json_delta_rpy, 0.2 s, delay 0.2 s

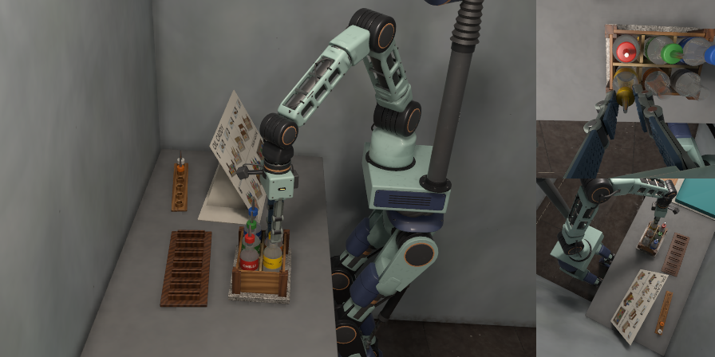R 364 391 197, 0 0 -100, 30 -96 0, 24. Base. Camera 347 1666 1110, 3 -86 -51, -100 -5 4

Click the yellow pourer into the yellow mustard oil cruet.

{"arm": {"position": {"x": 0.3, "y": 0.9, "z": -7.4}, "grip": 0.00}}
